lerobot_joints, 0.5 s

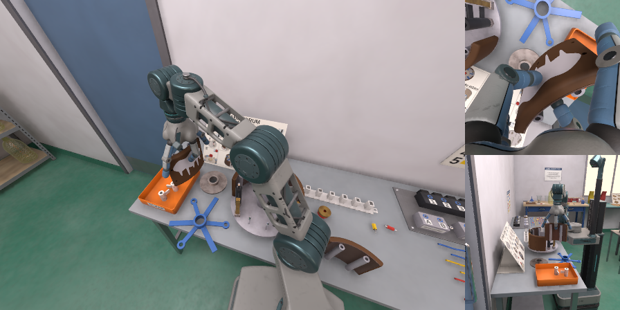R joints -20 -48 29 53 1 99 -4, 379 457 307, -1 -1 -100, 33 94 -1, 10, tips 0 -13 156, 98 0 155, 0 15 157, -99 0 155. Torso joints 585. Base. Camera 18 186 740, 68 20 -71, 28 -96 0
{"j1.pos": -20.0, "j2.pos": -47.9, "j3.pos": 28.6, "j4.pos": 52.8, "j5.pos": 1.0, "j6.pos": 99.1, "j7.pos": -3.9, "grip.pos": 6, "thumb_x.pos": 0.0, "thumb_y.pos": -13.5, "thumb_z.pos": 156.3, "index_x.pos": 98.5, "index_y.pos": 0.0, "index_z.pos": 155.5, "middle_x.pos": 0.0, "middle_y.pos": 15.4, "middle_z.pos": 156.9, "ring_x.pos": -98.5, "ring_y.pos": 0.0, "ring_z.pos": 155.3, "t1.pos": 585.4, "forward.pos": 0.0, "left.pos": 0.0, "turn_left.pos": 0.0}

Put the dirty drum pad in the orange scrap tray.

{"j1.pos": -31.5, "j2.pos": -34.3, "j3.pos": 47.1, "j4.pos": 35.9, "j5.pos": -0.7, "j6.pos": 97.0, "j7.pos": -25.2, "grip.pos": 0, "thumb_x.pos": 0.0, "thumb_y.pos": -4.4, "thumb_z.pos": 152.2, "index_x.pos": 98.3, "index_y.pos": 0.0, "index_z.pos": 155.5, "middle_x.pos": 0.0, "middle_y.pos": -2.6, "middle_z.pos": 146.0, "ring_x.pos": -96.7, "ring_y.pos": 0.0, "ring_z.pos": 156.2, "t1.pos": 584.7, "forward.pos": 0.0, "left.pos": 0.1, "turn_left.pos": 0.0}
